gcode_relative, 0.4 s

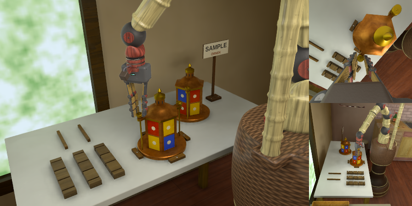R 434 330 967, 1 0 -100, -81 -59 0, 22. Base. Camera -402 743 1444, 78 -45 -43, -52 -86 -5

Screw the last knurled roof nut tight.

G91 G1 X-0.2 Y0.7 Z-0.1 A0.2 B0.0 C-47.0 S32.3
